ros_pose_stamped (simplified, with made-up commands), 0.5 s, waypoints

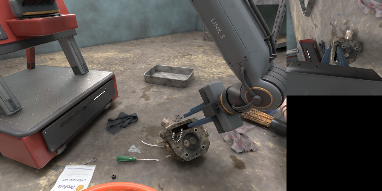R 720 12 146, -57 41 -71, 52 -48 -70, 24. Camera 781 -487 509, -36 80 -47, 92 38 -7
pose: {position: {x: 0.7203, y: 0.0119, z: 0.1457}, orientation: {x: -0.839, y: -0.387, z: 0.189, w: 0.333}}
gripper: {position: 0.0240}

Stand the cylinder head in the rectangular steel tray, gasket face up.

pose: {position: {x: 0.6965, y: 0.0289, z: 0.1161}, orientation: {x: -0.842, y: -0.382, z: 0.186, w: 0.333}}
